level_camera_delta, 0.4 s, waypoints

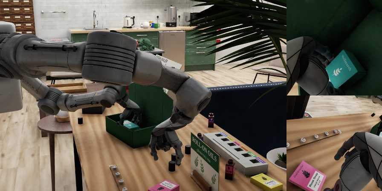R 67 462 968, 8 99 -7, -72 10 68, 45, tips 12 9 132, 16 93 134, 7 47 80, -11 44 71. L -71 538 1474, -24 95 17, -83 -11 -55, 50, tips 13 -16 134, 25 -83 135, 7 -82 135, -11 -81 131. Base. Camera 571, 0 26 97, 100 1 0

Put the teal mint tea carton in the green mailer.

R500500500500500500501t500500500i500500500m500500500r500500500 L500505500500500500486t500482497i500509498m500505499r500503499 B500500500
